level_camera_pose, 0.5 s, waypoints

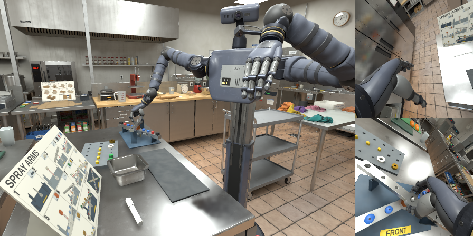R -276 372 1284, 0 100 -2, -100 0 -6, 30, tips 14 20 124, 24 65 126, 5 64 125, -10 43 56, -22 42 51. L 205 64 517, 0 100 0, 60 0 80, 96, tips 15 12 123, 21 -106 124, 4 -106 125, -13 -107 122, -28 -104 102. Base. Camera 1392, 0 26 97, 100 -1 0
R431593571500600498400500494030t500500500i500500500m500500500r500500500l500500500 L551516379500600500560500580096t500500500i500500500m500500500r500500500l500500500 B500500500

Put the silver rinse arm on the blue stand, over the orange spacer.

R431596571500600498400500494015t504536488i497481493m500485494
